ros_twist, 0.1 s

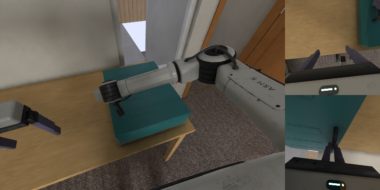R 592 29 890, 71 6 -70, -8 100 0, 14. L 364 269 978, 17 2 -99, 10 -99 0, 112. Base. Head -14 49. Camera 146 -19 1335, 64 -16 -75, -25 -97 0

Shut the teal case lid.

right_twist: {linear: {x: 0.002, y: 0.009, z: 0.010}, angular: {x: 0.00, y: 0.00, z: 0.00}}
right_gripper: {position: 0.054}
left_twist: {linear: {x: 0.000, y: 0.000, z: 0.000}, angular: {x: 0.00, y: 0.00, z: 0.00}}
left_gripper: {position: 0.112}
cmd_vel: {linear: {x: 0.000, y: 0.000}, angular: {z: 0.00}}
head: {pan: 0.00, tilt: 0.00}
